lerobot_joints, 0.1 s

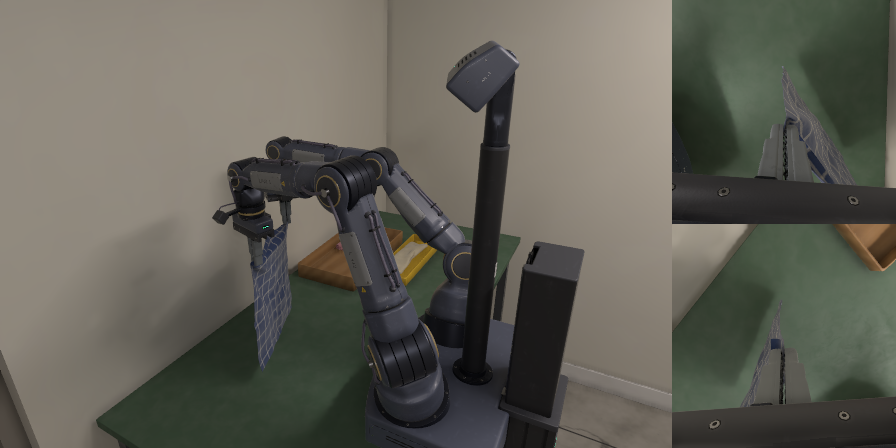R joints -16 51 -19 39 -5 93 44, 626 -191 353, 0 0 -100, -66 -75 0, 2. L joints -45 34 -36 73 0 83 87, 498 103 381, 0 0 -100, 96 -28 0, 1. Torso joints 582. Base. Camera -215 876 922, 48 -78 -40, -86 -51 -4
{"right_j1.pos": -15.9, "right_j2.pos": 50.8, "right_j3.pos": -19.3, "right_j4.pos": 38.6, "right_j5.pos": -5.0, "right_j6.pos": 93.4, "right_j7.pos": 44.0, "right_grip.pos": 2, "left_j1.pos": -45.1, "left_j2.pos": 33.6, "left_j3.pos": -36.2, "left_j4.pos": 73.5, "left_j5.pos": -0.5, "left_j6.pos": 82.8, "left_j7.pos": 86.7, "left_grip.pos": 1, "t1.pos": 582.3, "forward.pos": 0.0, "left.pos": 0.0, "turn_left.pos": 0.0}

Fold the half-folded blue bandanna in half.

{"right_j1.pos": -15.9, "right_j2.pos": 50.8, "right_j3.pos": -19.4, "right_j4.pos": 38.6, "right_j5.pos": -5.1, "right_j6.pos": 93.4, "right_j7.pos": 44.0, "right_grip.pos": 3, "left_j1.pos": -45.2, "left_j2.pos": 33.6, "left_j3.pos": -36.3, "left_j4.pos": 73.5, "left_j5.pos": -0.6, "left_j6.pos": 82.9, "left_j7.pos": 86.8, "left_grip.pos": 0, "t1.pos": 582.3, "forward.pos": 0.1, "left.pos": -0.1, "turn_left.pos": 0.0}
